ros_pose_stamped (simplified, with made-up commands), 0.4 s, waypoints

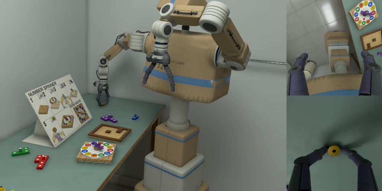R -78 -652 17, -1 0 -100, -100 -2 1, 35, tips 0 -26 146, 0 26 147. L 281 42 372, 0 0 -100, 0 -100 0, 126, tips 0 75 146, 0 -74 147. Base. Camera 1320 746 723, -76 -57 -31, -61 79 5
right_pose: {position: {x: -0.0778, y: -0.6518, z: 0.0173}, orientation: {x: 0.713, y: -0.702, z: -0.001, w: 0.003}}
right_gripper: {position: 0.0347}
right_thumb: {thumb_x: 0.0000, thumb_y: -0.0255, thumb_z: 0.1461}
right_index: {index_x: 0.0000, index_y: 0.0258, index_z: 0.1470}
left_pose: {position: {x: 0.2811, y: 0.0420, z: 0.3719}, orientation: {x: -1.000, y: 0.000, z: 0.001, w: 0.001}}
left_gripper: {position: 0.1261}
left_thumb: {thumb_x: 0.0000, thumb_y: 0.0746, thumb_z: 0.1460}
left_index: {index_x: 0.0000, index_y: -0.0740, index_z: 0.1466}
base: {forward: 0.0000, left: 0.0000, turn_left: 0.000}

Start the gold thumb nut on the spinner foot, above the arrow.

right_pose: {position: {x: -0.0777, y: -0.6521, z: 0.0167}, orientation: {x: 0.712, y: -0.702, z: -0.001, w: 0.003}}
right_gripper: {position: 0.0103}
right_thumb: {thumb_x: 0.0000, thumb_y: -0.0208, thumb_z: 0.1461}
right_index: {index_x: 0.0000, index_y: 0.0186, index_z: 0.1470}
left_pose: {position: {x: 0.2811, y: 0.0417, z: 0.3718}, orientation: {x: -1.000, y: 0.000, z: 0.001, w: 0.001}}
base: {forward: -0.0001, left: -0.0001, turn_left: 0.000}
